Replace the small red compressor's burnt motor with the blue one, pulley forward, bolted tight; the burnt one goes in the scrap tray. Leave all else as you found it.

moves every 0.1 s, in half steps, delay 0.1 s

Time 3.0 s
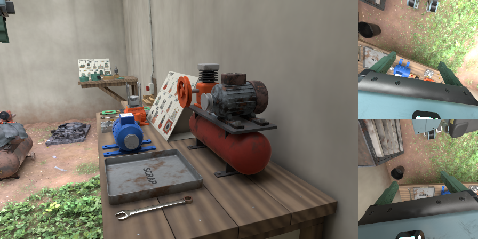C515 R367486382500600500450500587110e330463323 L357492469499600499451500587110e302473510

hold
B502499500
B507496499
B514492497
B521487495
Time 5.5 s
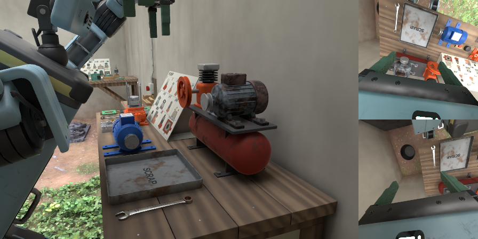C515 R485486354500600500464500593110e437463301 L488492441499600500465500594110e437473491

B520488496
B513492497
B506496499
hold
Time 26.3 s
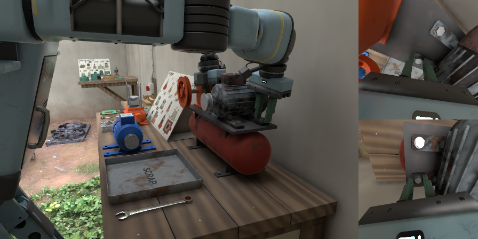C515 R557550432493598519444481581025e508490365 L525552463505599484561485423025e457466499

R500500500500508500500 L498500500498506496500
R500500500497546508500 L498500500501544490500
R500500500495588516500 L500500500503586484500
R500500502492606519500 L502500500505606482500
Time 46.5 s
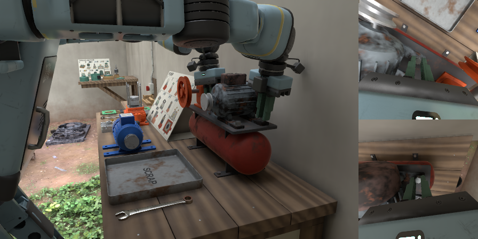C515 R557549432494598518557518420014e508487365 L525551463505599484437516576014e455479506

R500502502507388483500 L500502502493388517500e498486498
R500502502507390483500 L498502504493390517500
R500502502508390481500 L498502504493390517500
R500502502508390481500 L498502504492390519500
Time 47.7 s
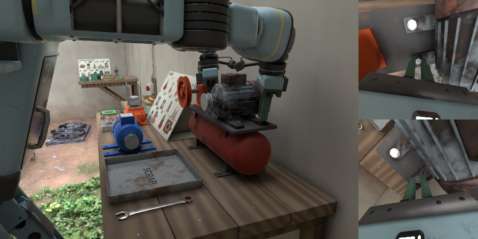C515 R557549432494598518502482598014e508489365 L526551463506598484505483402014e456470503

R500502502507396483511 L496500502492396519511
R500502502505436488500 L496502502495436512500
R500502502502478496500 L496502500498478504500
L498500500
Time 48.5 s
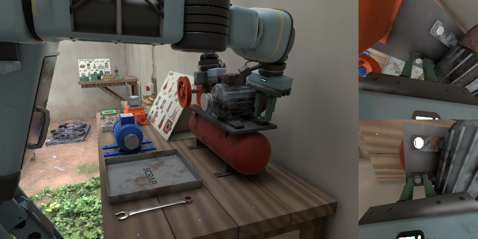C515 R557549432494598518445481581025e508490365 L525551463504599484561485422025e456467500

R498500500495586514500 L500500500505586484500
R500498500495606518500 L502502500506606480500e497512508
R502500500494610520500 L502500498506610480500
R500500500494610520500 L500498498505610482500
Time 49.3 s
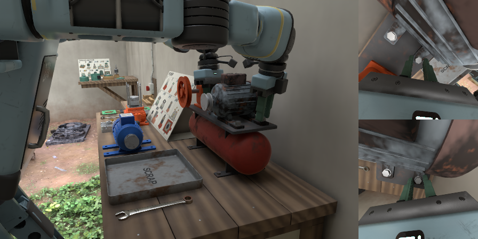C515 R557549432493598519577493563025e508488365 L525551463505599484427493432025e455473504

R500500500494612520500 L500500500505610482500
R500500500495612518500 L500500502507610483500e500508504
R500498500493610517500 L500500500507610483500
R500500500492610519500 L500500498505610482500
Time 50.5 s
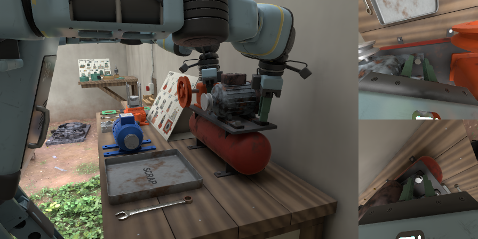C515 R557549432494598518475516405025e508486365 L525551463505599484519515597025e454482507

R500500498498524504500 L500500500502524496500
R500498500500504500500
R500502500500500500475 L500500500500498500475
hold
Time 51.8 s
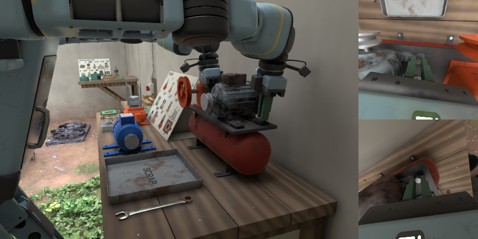C515 R557549432494598517516518403014e508486366 L525551463506599485479516596014e454480506

R500500502509396483500 L500502502493400515500
R500500502509398483500 L500502502493400515500e500486500
R500500502507398483500 L500502502493400515500
R500500502505398482500 L500502504493400517500
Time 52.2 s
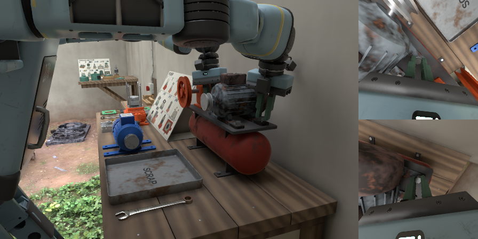C515 R557549432494598518581515443014e508487365 L525551463506599484417514555014e455478506

R500502502505396482500 L498502504493400517500
R500502502507396483500 L498502504495398518500
R500500502507404485500 L498502504495406516500e502484494
R500498502503440490500 L498498504497442510500
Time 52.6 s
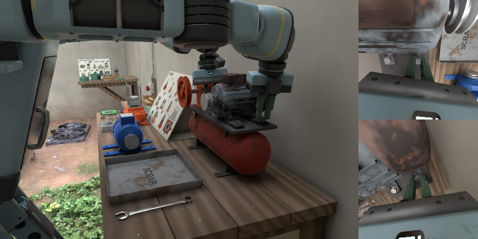C515 R557549432494598519599503516014e509488365 L525551463506598483401503483014e455477505

R500494502500478496500 L498494504
R500494502
hold
hold
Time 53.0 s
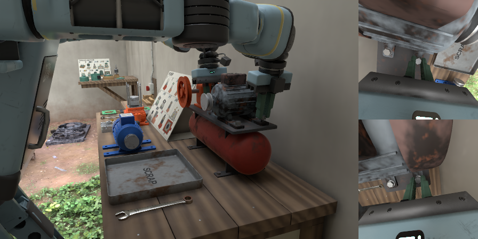C515 R557548432494598518594500534014e508487365 L525550463506598483406500466014e455474505

R500502500 L498504500
R500506500500500500511 L498506500500500502511
L498506500
R500504502 L498504500500500500500
L500500500
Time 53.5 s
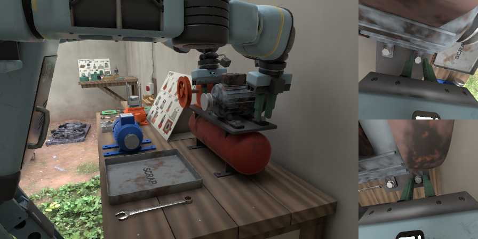C515 R557549432494598518594500534025e508488365 L525551463505598483406499466025e455475505

R500500500 L500498500
R498492498 L502492500
R492484497500502500500 L508484503500502500500
R475480492500512502500 L527480508500510498500
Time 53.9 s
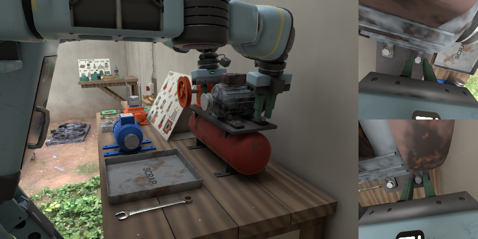C515 R557548432494598518594500534025e508488365 L525550463506598484406500466025e455474505

R453480484500522504500 L547480514500522498500
R444488479500540506500 L559486517502540494500
R441496481497554510500e507480440 L563494519505554492500e531540442
R445498483497556512500e504480454 L557498519505556492500
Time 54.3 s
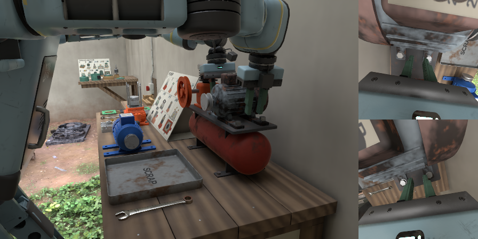C515 R548544429495598519599502517025e511484353 L534546466505598483402502483025e459477499

R455498486497548510500 L545502516503548492500
R471500490498532506500 L531500511502534494500
R484502495500516504500
R496500500 L504500502500504498500
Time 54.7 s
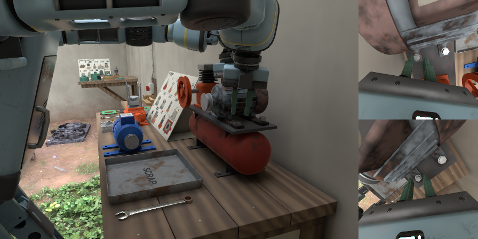C515 R538544426494598518598509483025e512481345 L543546469504598483402507517025e465484484

hold
hold
hold
hold
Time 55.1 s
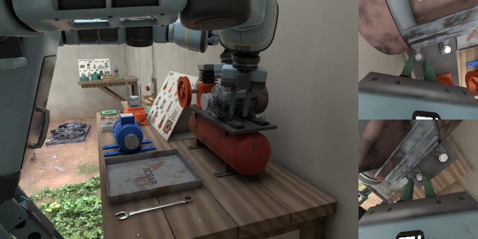C515 R538544426494598519598510481025e511481344 L544546470504598483402507519025e465484484

hold
R500508498 L500508498500504500500
R498518498 L500516498500506500500
R498526496 L500524496500506500500
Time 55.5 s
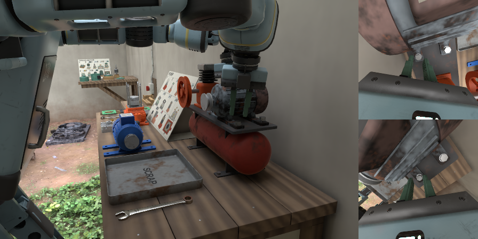C515 R538545425494598519598510481025e512481344 L544547469504598483402508520025e465484484

R500524498500498500500 L502524498502504498500
R500518500 L500520500
R500512500 L500512500
hold
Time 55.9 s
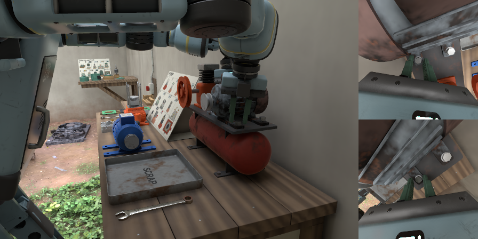C515 R538549425493598519598510482025e512484344 L544552469504599484403508523025e465487483

hold
R500500500500500500475 L500500500500500500475
hold
hold
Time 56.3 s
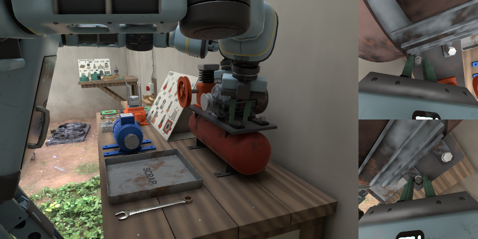C515 R538550425493598519598510482025e512484344 L544552469504599484403508523016e465487482

hold
hold
hold
R500500500
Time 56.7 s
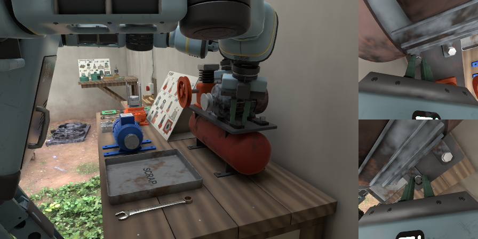C515 R538550425493598519598510482015e512484344 L544552469504599484403508523014e465487482

hold
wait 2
R500500500503456492500 L500500500497460508500
R500500500503414484500 L500500500495418514500
R500500500505396482500 L500500500495400516500
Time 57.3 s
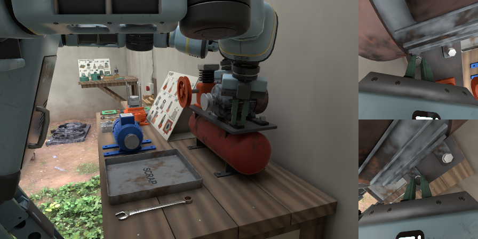C515 R538550425494598518600508494014e512484344 L544552469504599483401506512014e465487482

R500500500505394482500 L500500500495400516500
R500500500508394481500 L498500500495398518500
R500500500508394481500 L498500500495400518500
R498500500508394481500 L498500500495400518500
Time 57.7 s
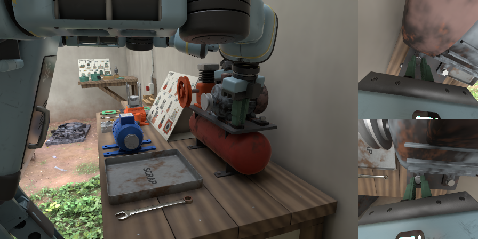C515 R538550425493598518575493565014e512486344 L544552469505599483419494442014e465487483

R498500500508394481500e500498498 L498500500495400518500
R498500500508394481500 L498500500493398517500
R498500500505394482500 L498500500493398517500
R498500500505394482500 L496500500493400517500
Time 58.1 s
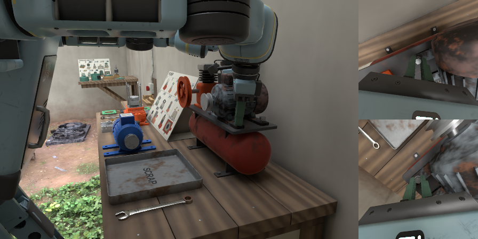C515 R538550425494598518505482598014e511487344 L544552469505599484482485403014e465487482

R498500500507402483510 L496500498493400517500
R498500500505438488500 L496500498493400517500
R500500500502476496500 L498500498492400519500
L498500498492400519500
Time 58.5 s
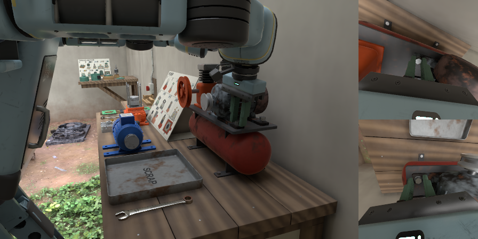C515 R538550425494598518443482580024e511488344 L544552469505599484554484418014e465486483

R500500500500508502500 L498500498495406516511
R500500500497546508500 L498500498497440510500
R500500500495588516500
R500500500495608518500e500490498
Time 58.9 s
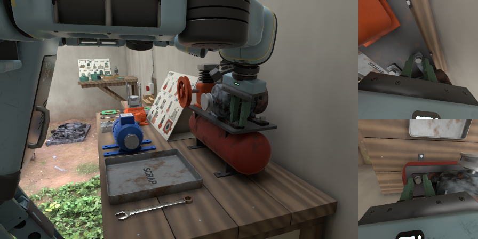C515 R538550425494598518453481586024e511488344 L544552469504599483594491466025e465486481

R500500500495612518500 L500500500500508498500
R500500498494610520500 L500500500503546492500
R500498500494610520500 L500498500503588486500
R500500500494610520500 L500500498505608482500
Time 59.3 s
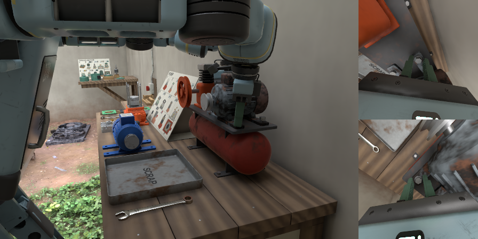C515 R538550425494598518532485593024e511487344 L544552469504599484588489455025e465486482

R500500500495610518500e500490500 L500500500506610480500
R500500500495612518500 L500500500505610482500
R500498500494612520500 L500500500505612482500
R500502500494610520500 L500502498505610482500
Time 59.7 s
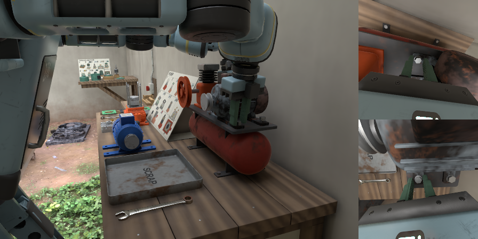C515 R538550425494598518592498539024e511485344 L544552469504599483526483405025e465487482

R502500500492610519500e500490502 L500500500506610480500
R500500500494610520500 L500500500506610480500
R500498500494612520500 L500500502505612482500
R500500500494612520500 L500498500505612482500
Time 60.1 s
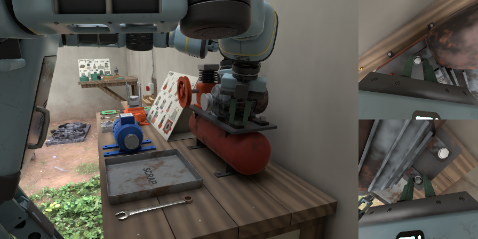C515 R538550425494598518591513460024e512484344 L544552469504599484446488416025e465487483

R500500500494610520500e500486504 L500500500505610482500
R500500500492610519500 L500500500505610482500
R500498500492610519500 L500500500505612482500
R500502500494610520500 L500502500505612482500
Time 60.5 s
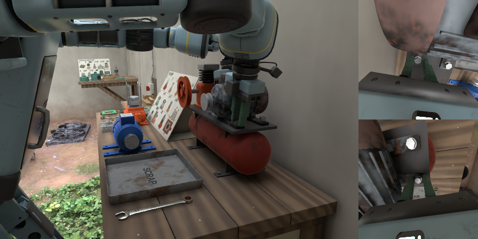C515 R538550425494598518529519406024e512481345 L544552469504599484401501483025e465488482

R500500500495604518475 L500500500505610482500
R500500500495564510500 L500500500505610482500
R500500500498524504500 L500500500505612482500
R500500500 L500500498503610482500
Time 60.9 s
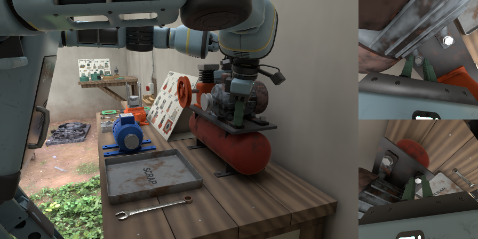C515 R538550425494598518461514409016e511480345 L544552469504599484422513562025e465488482

L500500500503602482500
L500500502503564488500
L500500500502522496500
hold
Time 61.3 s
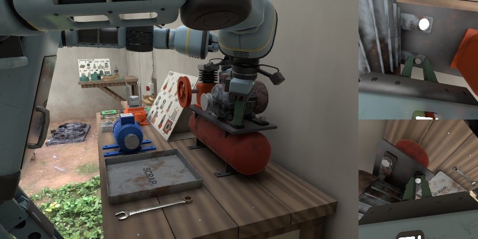C515 R538550425494598518459514410014e511480346 L544552469504598483481518597025e465489483

L502500500500500500475
hold
hold
L500500498
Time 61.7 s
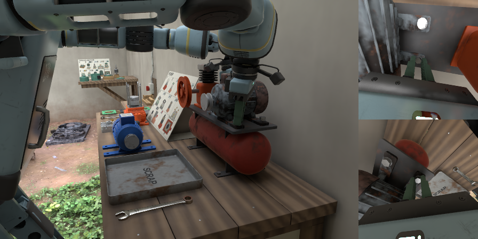C515 R538550425494598518459513410014e511480346 L544552469504599483482517597015e465489482

hold
hold
R500500500505454492500 L500500498497454508500e500492500
R500500500507408485500 L500500498495408516500
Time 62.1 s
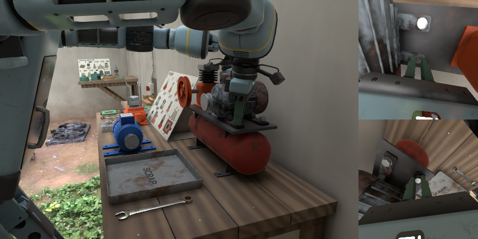C515 R538550425494598518463514408014e511480346 L544552469504599484478517596014e465489482

R500500500508390481500 L500500498495392518500
R500500500508390481500 L500500498493392517500
R500500500508390481500e500504496 L500500498493390517500
R500502500508390481500 L500500498493388517500
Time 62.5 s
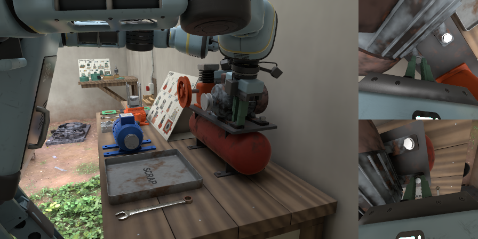C515 R538550425494598517543518412014e512482345 L544552469504599483414512550014e465488482

R500502500508390481500 L500500498495390518500
R500502500507390483500 L500500498494390520500
R500502500507390483500 L500500498494390520500
R500502500507390483500 L500500498495390518500
